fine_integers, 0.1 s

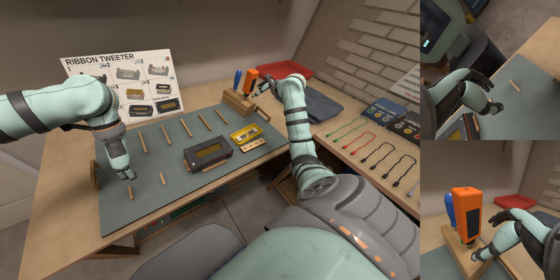R 536 -584 156, 61 25 -76, 49 -86 11, 71, tips 13 -3 105, 18 81 106, 3 81 105. L 412 36 137, 24 0 -97, 97 0 24, 37, tips 13 -15 104, 18 -64 105, 3 -65 106. Base. Camera 133 -45 515, 52 -37 -77, -51 -86 7
53607,-58359,15646,-27644,-7971,-10664,7092,1286,-252,10469,1822,8095,10552,326,8105,10543,41227,3650,13749,20899,20904,2601,3719,1265,-1453,10436,1775,-6387,10530,328,-6477,10553,0,0,0

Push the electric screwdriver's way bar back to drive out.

54300,-57920,15441,-27684,-5763,-11698,7091,1292,-220,10472,1816,8056,10551,330,8082,10543,41217,3656,13759,20897,20901,2598,3720,1264,-1377,10514,1778,-6383,10533,330,-6481,10549,11,16,-1
